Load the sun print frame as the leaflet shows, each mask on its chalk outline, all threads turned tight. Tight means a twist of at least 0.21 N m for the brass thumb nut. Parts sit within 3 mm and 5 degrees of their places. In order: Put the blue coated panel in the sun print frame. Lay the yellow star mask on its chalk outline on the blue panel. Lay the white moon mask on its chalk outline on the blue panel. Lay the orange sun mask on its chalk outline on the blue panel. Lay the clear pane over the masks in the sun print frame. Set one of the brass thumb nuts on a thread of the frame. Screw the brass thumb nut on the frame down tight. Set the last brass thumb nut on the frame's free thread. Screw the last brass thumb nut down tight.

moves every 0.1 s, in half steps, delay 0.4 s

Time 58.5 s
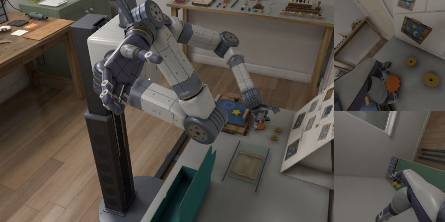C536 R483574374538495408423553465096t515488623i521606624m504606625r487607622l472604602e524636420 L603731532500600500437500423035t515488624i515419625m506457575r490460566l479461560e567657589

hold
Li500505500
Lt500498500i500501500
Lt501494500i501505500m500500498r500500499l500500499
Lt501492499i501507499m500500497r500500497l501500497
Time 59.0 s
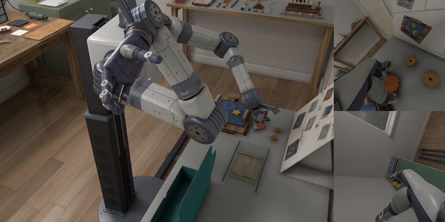C536 R483574374538495408423553465096t515488623i521606624m504606625r487607622l472604602e524636420 L603732532500600500437500423034t515487624i515419625m506457575r490460566l479461560e567658588

Lm500500497
Lt500491499i500507499m500500497r500500497
Lm500500497r500500497l500500498
Lm500500497l500500498
hold
Lm500500497r500500497l501499498
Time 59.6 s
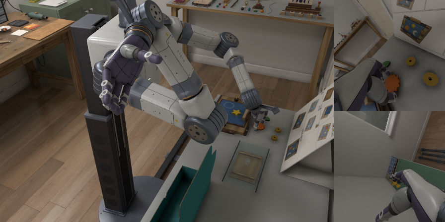C536 R483574374538495408423553465096t515488623i521606624m504606625r487607622l472604602e524636420 L603732532500600500437500423031t515486624i515422625m506456572r490460564l479461557e567658589

L499496502
L499482502
L498462506m500499498r500499499l500499499
L490442513499502502500e505470524
L475440535e500464548
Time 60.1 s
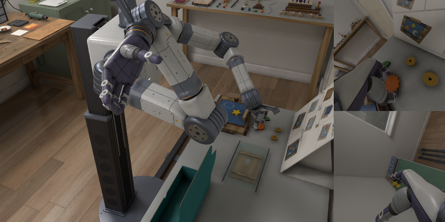C536 R483574374538495408423553465096t515488623i521606624m504606625r487607622l472604602e524636420 L603732532500600500437500423031t515486624i515423625m506456568r490460560l479460555e567658589

L454452563m500500499r499499499l500500499e486472574
L439474585e473480591
L430488594500502500500e464482597
L429496596
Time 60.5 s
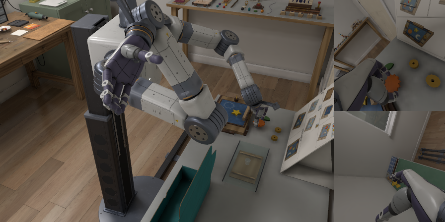C536 R483574374538495408423553465096t515488623i521606624m504606625r487607622l472604602e524636420 L602726533500600500436500423031t515485624i515422625m506456565r490459558l479459553e568655591

L428500595502502501500
L433504589502502501500
L441512579
L456520559
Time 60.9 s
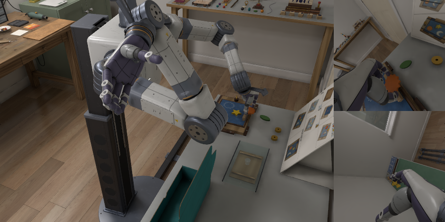C536 R483574374538495408423553465096t515488623i521606624m504606625r487607622l472604602e524636420 L591718548500600500436500423031t515485624i515422625m506456564r490458558l478459552e563650608

L475530533
L490530513
L498518504
hold
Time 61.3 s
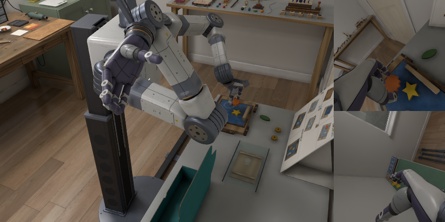C536 R483574374538495408423553465096t515488623i521606624m504606625r487607622l472604602e524636420 L578719566500600500434500424031t515485624i515422625m506456564r490458558l478459552e553647625

hold
hold
L502504496e506496496
L502508496
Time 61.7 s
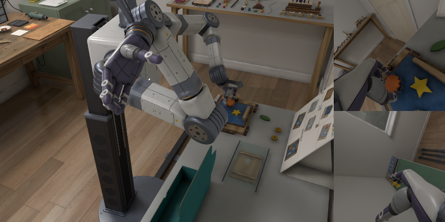C536 R483574374538495408423553465096t515488623i521606624m504606625r487607622l472604602e524636420 L574724571500600500434500424031t515485624i515422625m506456564r490458558l478459552e550648628

L502508496
L500508500
L500506500
L500506500
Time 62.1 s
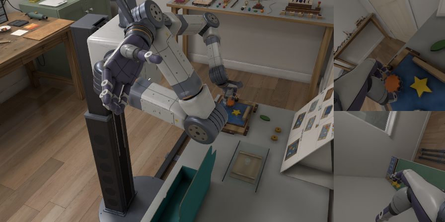C536 R483574374538495408423553465096t515488623i521606624m504606625r487607622l472604602e524636420 L574724570500600500435500424031t515485624i515422625m506456564r490458558l478459552e550648628

hold
L500502500t500494500i501505500r500499500
Lt500498500i500502500r500499500
Lt500501500i500499500r500501500
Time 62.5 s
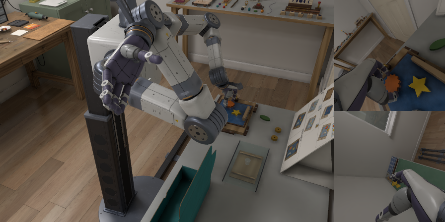C536 R483574374538495408423553465096t515488623i521606624m504606625r487607622l472604602e524636420 L575726570500600500435500424031t515485624i515422625m506456564r490458558l478459552e550648627

Lt500503500i500497500r500501500
Li500498500
hold
Lm500500501r500500501l500500501
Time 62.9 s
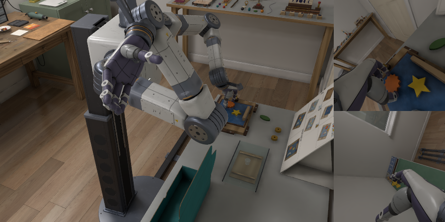C536 R483574374538495408423553465096t515488623i521606624m504606625r487607622l472604602e524636420 L575727570500600500435500424032t515485625i515422625m506456564r490458558l478459552e550649627

hold
Lm500501503r500500502l500500502
Li500499500m500501505r500502503l501501504
Lm500500506r500502503
Lm500500506r500502503l500500503
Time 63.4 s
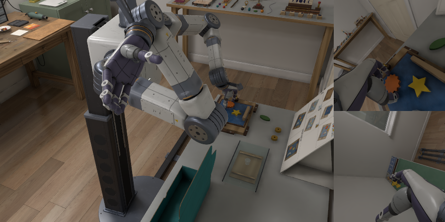C536 R483574374538495408423553465096t515488623i521606624m504606625r487607622l472604602e524636420 L575727570500600500435500424035t515488625i515419625m506456565r490459558l478459553e550649627

L500492500r500500502l500500502
L500478500m500500503r500500502
L502464496r500500502l500500501
L499452491498502499500r500500502l500500501
L499454467495508496500
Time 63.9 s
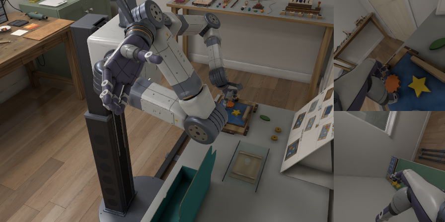C536 R483574374538495408423553465096t515488623i521606624m504606625r487607622l472604602e524636420 L575727570500600500435500424036t515488625i515419625m506456571r490461562l479460556e550649627

L500466433489516489500r500499501
L499484404483530484500r500499501l501501501e530512458
L497494388481546479500r500499501e529516456
L497498382481556473500e527520457
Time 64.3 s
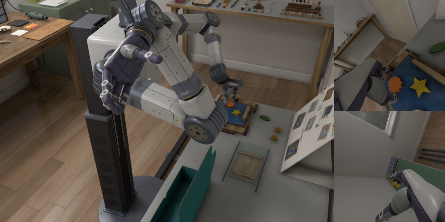C536 R483574374538495408423553465096t515488623i521606624m504606625r487607622l472604602e524636420 L575720569500600500434500425036t515488625i515419625m506456574r490461564l478460558e550646628

L495500383484560470500e523526455
L496500381487562469500e525522452
L498500380493564469500e526520444
L500500381501562472500e531512437
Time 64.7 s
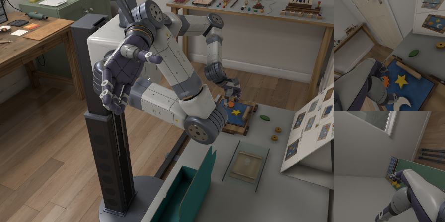C536 R483574374538495408423553465096t515488623i521606624m504606625r487607622l472604602e524636420 L575716552509599489421501439036t515488625i515419625m506456574r490460566l479461559e555648622

L501500379507562477500e533504427
L502498377512560481500e535494421
L502498377514560482500e533488421
L501498379514558482500e529484419
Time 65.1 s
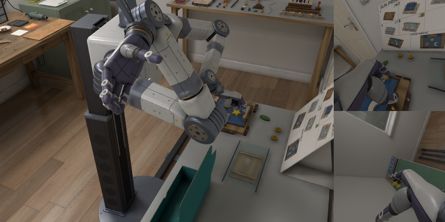C536 R483574374538495408423553465096t515488623i521606624m504606625r487607622l472604602e524636420 L575715528521594475404515476036t515488625i515419625m506456574r490460566l479461559e560653611

L501498379514558482500e528478418
L501498383512550486500e522478416
L502500392509536489500e515486417
L502498412505522493500e508494430
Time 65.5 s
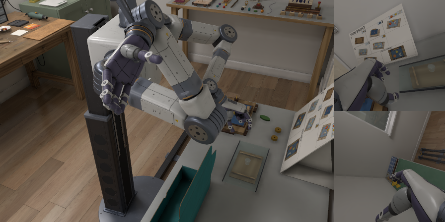C536 R483574374538495408423553465096t515488623i521606624m504606625r487607622l472604602e524636420 L575715504523593472406529518036t515488625i515419625m506456574r490460566l479461559e567652596

L501500435e503500445
L502498460500504500500
hold
L502498496
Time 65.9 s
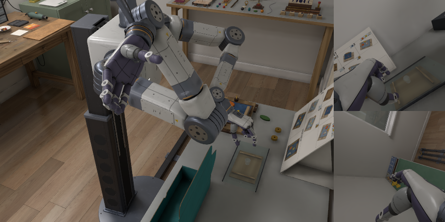C536 R483574374538495408423553465096t515488623i521606624m504606625r487607622l472604602e524636420 L575715480524593472421535550036t515488625i515419625m506456574r490460566l479461559e572648579

hold
hold
hold
Lt500502500i501496501m500500504
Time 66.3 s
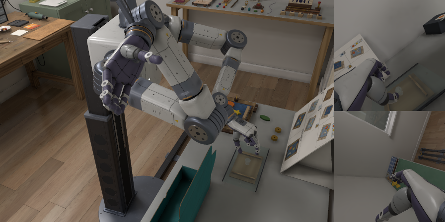C536 R483574374538495408423553465096t515488623i521606624m504606625r487607622l472604602e524636420 L575715471523593472424535555036t515488625i515419625m506456574r490460566l479461559e572648571

Lt500510501i503488502m499498521
Lt500518500i505484501m498477542
Lt500521498i506481498m500445545
Li506487497m501446529
Lm502463510
Lm501482500
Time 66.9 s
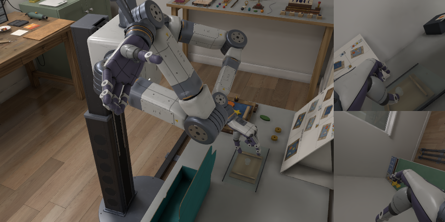C536 R483574374538495408423553465096t515488623i521606624m504606625r487607622l472604602e524636420 L575714471523593472424536554045t515494625i516410627m506457587r490460566l479461559e572648571

hold
hold
Lm500498500
hold
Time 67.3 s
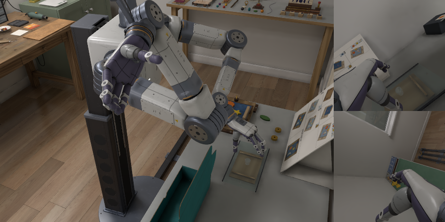C536 R483574374538495408423553465096t515488623i521606624m504606625r487607622l472604602e524636420 L575714471523593472424536554096t515511623i523397625m506401626r490460566l479461559e572648571

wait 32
Le497510503
Le486542518
Le475570533
L499502502e466586536
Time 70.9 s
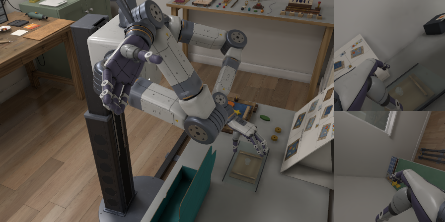C536 R483574374538495408423553465096t515488623i521606624m504606625r487607622l472604602e524636420 L575714471523593472424536554096t515512623i523396625m506394625r490460566l479461559e572648571

Le459586531
Le452586526
Le448584521
Le444582515
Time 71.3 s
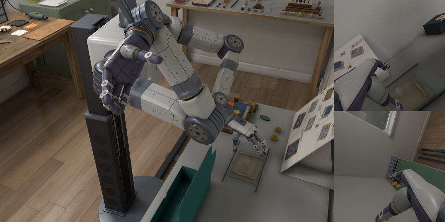C536 R483574374538495408423553465096t515488623i521606624m504606625r487607622l472604602e524636420 L575714471523593472424535554096t515512623i523396625m506394625r490460566l479461559e570655575

Le440578509
Le434576503
Le429574499
Le425570493
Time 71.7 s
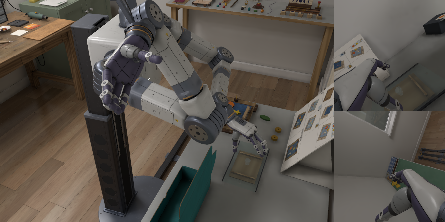C536 R483574374538495408423553465096t515488623i521606624m504606625r487607622l472604602e524636420 L575714471523593472424535554096t515512623i523396625m506394625r490460566l479461559e561672580

Le421566487
L499500497e418562479
Le414556473
Le414550468
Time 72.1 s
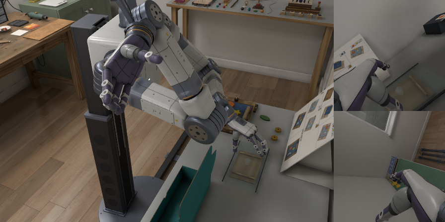C536 R483574374538495408423553465096t515488623i521606624m504606625r487607622l472604602e524636420 L575714471523593472424535554096t515512623i523396625m506394625r490460566l479461559e548687581

Le438534476
L500500500
hold
hold
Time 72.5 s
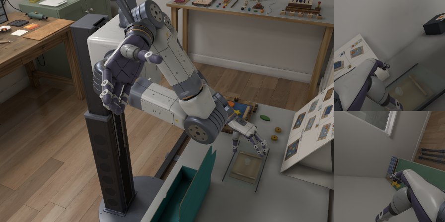C536 R483574374538495408423553465096t515488623i521606624m504606625r487607622l472604602e524636420 L575714471523593472424535554096t515512623i523396625m506394625r490460566l479461559e532700578

hold
hold
hold
hold
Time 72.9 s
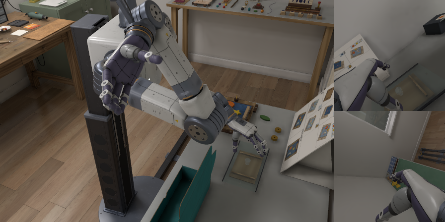C536 R483574374538495408423553465096t515488623i521606624m504606625r487607622l472604602e524636420 L575714471523593472424535554096t515512623i523396625m506394625r490460566l479461559e525704575

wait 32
L500504500502500501500t500486502i500510501m500510500
L500508500504500502500t500483502i500512501m500512500
L501508498507500503500i500511500m500512500
L501506498508500506500t500490500i501509499m500512500
L503506499510500506500t500490500i501510500m500512500
L503506499510500508500t500489500i500512500m500512500
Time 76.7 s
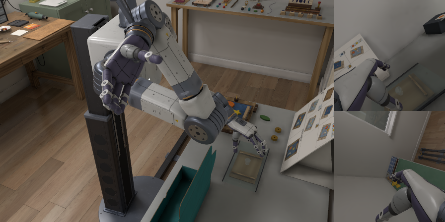C536 R483574374538495408423553465096t515488623i521606624m504606625r487607622l472604602e524636420 L575715471523593472424535555090t515505624i523401626m506399625r490460566l479461559e525704575

L503506499510498506500t500490500i500512500m500512500
L501506498510498506500t500491500i500512500m500512500
L501506498510500506500t500491500i500505500m500510500
L501506498510500508500t500498500i500505500m500505500
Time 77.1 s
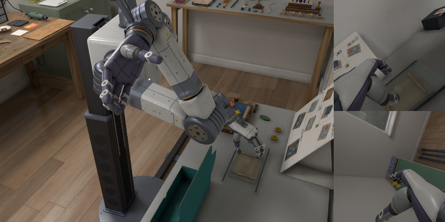C536 R483574374538495408423553465096t515488623i521606624m504606625r487607622l472604602e524636420 L575716471520596478423529556061t515490625i524415626m506414625r490460566l479461559e526703573

L501508498510500508500t500497500i500503500m500503500
L502506496508500506500t501496499i500505499m500503499
L503506499510500506500t500499500i500501500m500501500
L503508499510500506500t500499500
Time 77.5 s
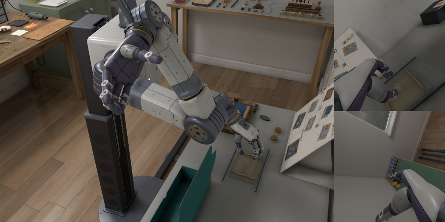C536 R483574374538495408423553465096t515488623i521606624m504606625r487607622l472604602e524636420 L575718471515598485421521558037t515479625i524426626m506428625r490460566l479461559e528702569

L503508499508500506500i500499500
L501510498507500505500
L501510498
L500512500
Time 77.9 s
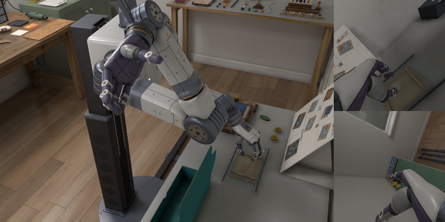C536 R483574374538495408423553465096t515488623i521606624m504606625r487607622l472604602e524636420 L575719471510599491420513559032t515477625i524430625m506430625r490460566l479461559e530701566

L500512500
L499514502
L500512500
L500512500
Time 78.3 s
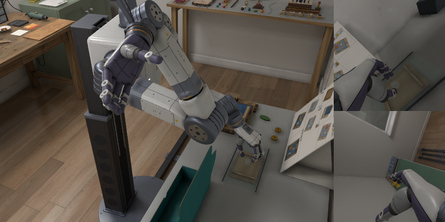C536 R483574374538495408423553465096t515488623i521606624m504606625r487607622l472604602e524636420 L575721470507600495420509559032t515477625i524430625m506430625r490460566l479461559e531700564

L500510500
L500510500
L500508500
L500506500
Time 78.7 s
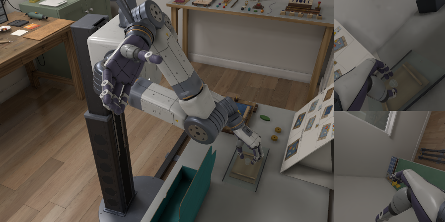C536 R483574374538495408423553465096t515488623i521606624m504606625r487607622l472604602e524636420 L575724471507600495420509559032t515477625i524430625m506430625r490460566l479461559e530701565

hold
hold
Lt500493500i500504501m500505500
hold
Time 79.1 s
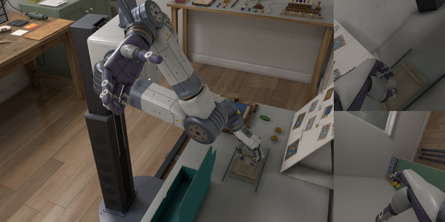C536 R483574374538495408423553465096t515488623i521606624m504606625r487607622l472604602e524636420 L575725470507600495420509559032t515477625i524430625m506430625r490460566l479461559e530701565

Lt500493500i500505500m500505500
Lt500494500i500507500m500505500
Lt500494500i500507500m500505500
Lt500500499i500506500m500505500
Lt500498499i500503499m500501499
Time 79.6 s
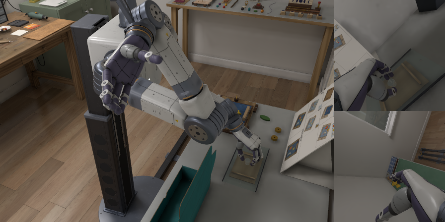C536 R483574374538495408423553465096t515488623i521606624m504606625r487607622l472604602e524636420 L575726470507600495420509559025t515472625i524432626m506433625r490460566l479461559e530701565

Lt501491497i499504498m500503498r500500499
Lt501485496i499506498m500504498r500500497l500500498
Lt502482495i498507498m500506498
Li498508498r500500497l501500497
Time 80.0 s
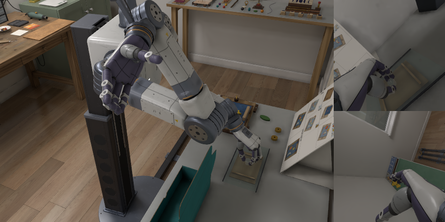C536 R483574374538495408423553465096t515488623i521606624m504606625r487607622l472604602e524636420 L575726471507600495420509559016t515469625i524438626m506438626r490460566l479461559e530701565

Lm500507497r500500497
Li499509497l501499498
Lr500500497l500500498
hold
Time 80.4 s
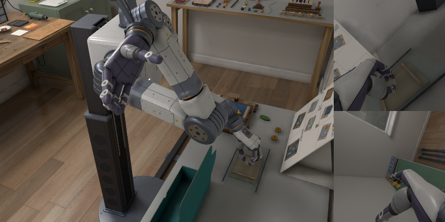C536 R483574374538495408423553465096t515488623i521606624m504606625r487607622l472604602e524636420 L575726471507600495420509559014t515467624i524438626m506438625r490460564l479461558e530701565

Lr500499497l500500498
L500494500
L500482500r500499498l500499498
L499466508
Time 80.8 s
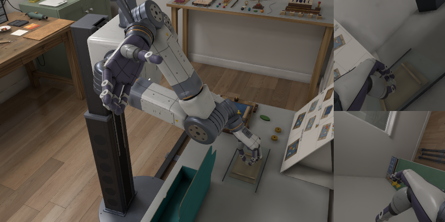C536 R483574374538495408423553465096t515488623i521606624m504606625r487607622l472604602e524636420 L575726471507600495420509559013t515467624i524439626m507438625r490460560l479460555e530701565

L499454523t502485495r500499498l500499498
L499454549
L499466575
L499482597500498500500r499498499l500499499
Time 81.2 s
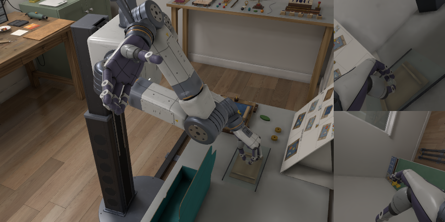C536 R483574374538495408423553465096t515488623i521606624m504606625r487607622l472604602e524636420 L575724471507600495420509559013t515467624i525439626m507438625r490459558l479460553e530701565

L497488605e491496598
L497488607
L496488609
L497490607
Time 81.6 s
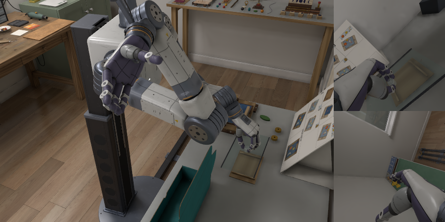C536 R483574374538495408423553465096t515488623i521606624m504606625r487607622l472604602e524636420 L575716482508600495420509559014t515467624i525439626m507438625r490458556l478459551e531701571

L498490608
L498490608
L498488608
L497488607502498501500
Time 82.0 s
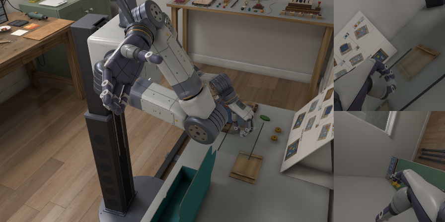C536 R483574374538495408423553465096t515488623i521606624m504606625r487607622l472604602e524636420 L574714503508600495419509558014t515467624i525439626m507438625r490457556l478458551e528699591

L498488610
L496490609
L497490607
L498494599e465390600
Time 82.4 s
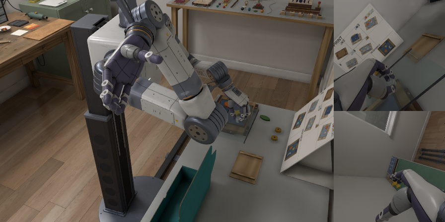C536 R483574374538495408423553465096t515488623i521606624m504606625r487607622l472604602e524636420 L574712525508600495419509558014t515467624i525439626m507438625r490457556l478458551e523693613

L498502588
L499512565
L499526534
L501526513
